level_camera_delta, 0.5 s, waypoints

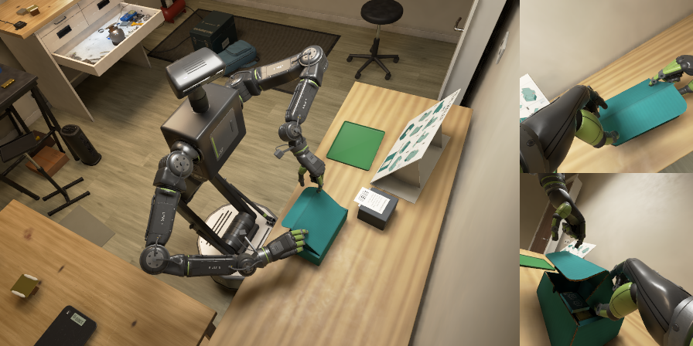R 20 1165 592, 65 60 47, 65 -76 8, 30, tips 15 16 125, 15 78 126, 6 43 74, -10 41 66, -21 39 60. L 71 1089 753, -8 97 -22, -83 6 56, 32, tips 15 -14 125, 15 -79 125, 6 -44 74, -10 -40 66, -21 -39 60. Base. Camera 2138, -8 79 60, 99 11 0

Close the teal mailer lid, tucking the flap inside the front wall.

R498492483498498500497t500501499i500496500m500500500r500500499l500500500 L467530455493498487500t500500500i500500500m500500500r500500500l500500500 B500500500
